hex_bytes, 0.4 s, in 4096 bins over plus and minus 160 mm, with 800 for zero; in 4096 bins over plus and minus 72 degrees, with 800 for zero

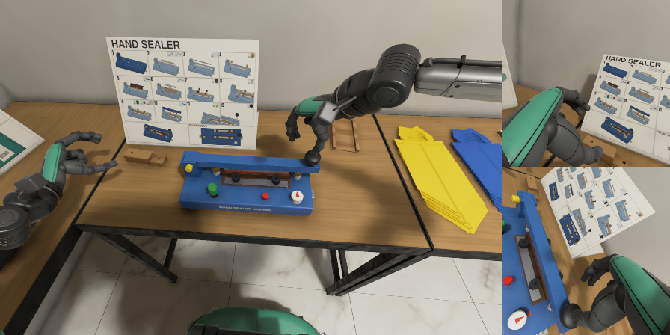R 117 347 345, 1 100 -1, -58 2 81, 46, tips 14 16 124, 24 77 125, 6 77 125, -10 40 66, -22 39 60. L -367 379 352, 46 52 72, 58 43 -69, 60, tips 15 -9 124, 23 -84 125, 6 -84 125, -10 -40 66, -21 -39 59. Base. Head 4 43. Camera 496, -1 79 62, 100 1 0

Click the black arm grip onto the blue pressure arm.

7FF8007398008008006C18097947FC8018598008018647FA8008008008008008008008008008008008005EB800800800800800800800800800800800800800800800800800800800800
